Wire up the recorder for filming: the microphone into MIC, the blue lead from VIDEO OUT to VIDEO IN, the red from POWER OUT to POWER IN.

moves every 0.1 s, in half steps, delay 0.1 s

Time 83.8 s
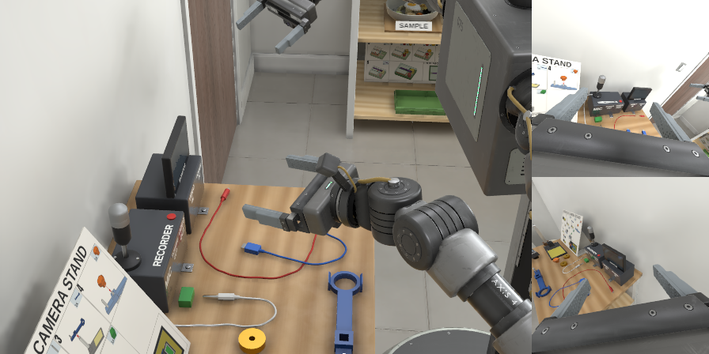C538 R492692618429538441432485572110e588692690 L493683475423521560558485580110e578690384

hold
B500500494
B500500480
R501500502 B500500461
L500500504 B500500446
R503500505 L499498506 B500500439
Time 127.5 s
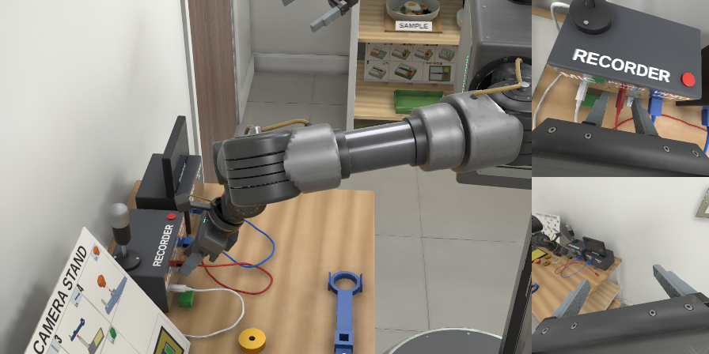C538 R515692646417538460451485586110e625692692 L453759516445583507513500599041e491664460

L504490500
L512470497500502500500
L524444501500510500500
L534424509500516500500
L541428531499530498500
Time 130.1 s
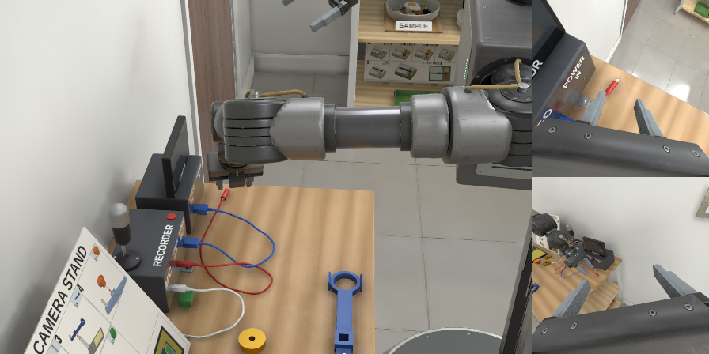C538 R515692646417538460452485586110e625692693 L476759576495586551599500511065e490667488

L494552532
L498538523
L499518513
L499506503
hold
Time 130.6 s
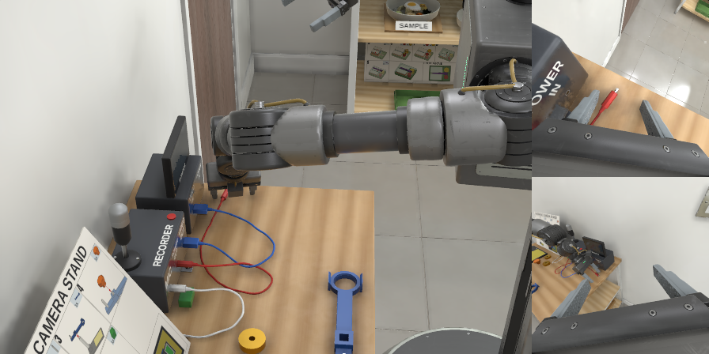C538 R515692646417538460451485586110e625692693 L475767581495586552599499510072e492674494

hold
L500500500
hold
L500500500500500500460
L500500500500500500460
L500500500500500500460
hold
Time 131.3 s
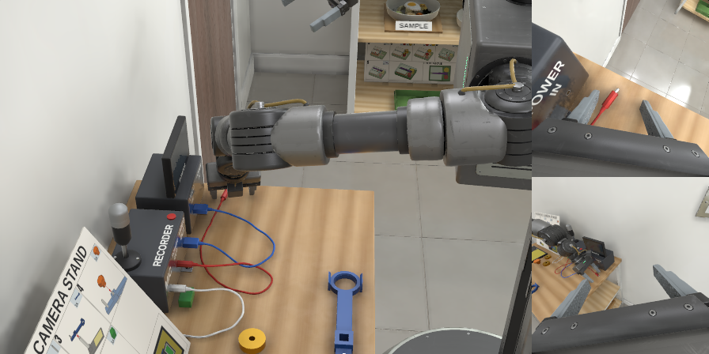C538 R515692646417538460451485586110e625692693 L475768581495586552599500510058e492674494

L502500499500500500460
L502500499500500500460
L500500500500500500468
hold
hold
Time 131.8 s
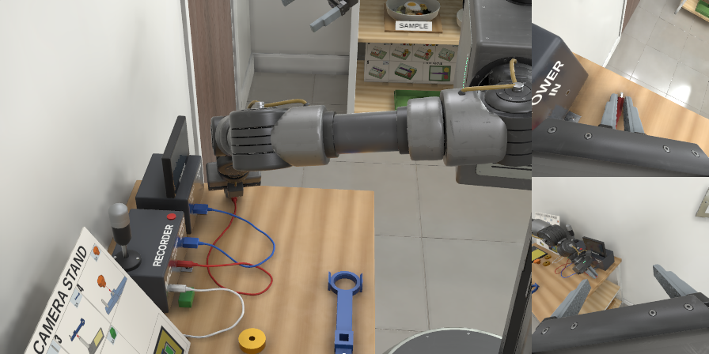C538 R515692646417538460451485586110e625692693 L475768581495586552599500510012e492674494

hold
hold
hold
L500500500500500500511
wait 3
L500498493
L501498483
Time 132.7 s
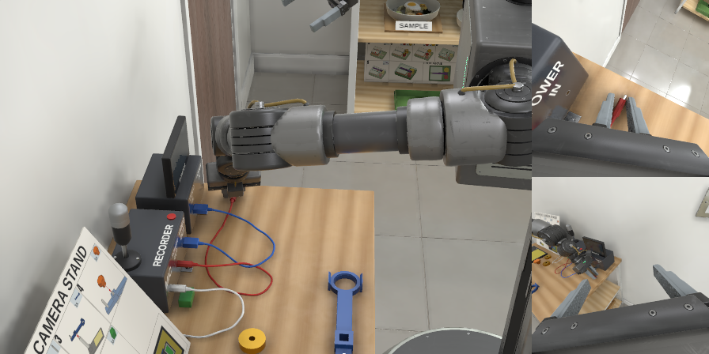C538 R515692646417538460451485586110e625692693 L475768581495586551599500510023e492674494

L502500480
hold
hold
hold
L500498500500500500509
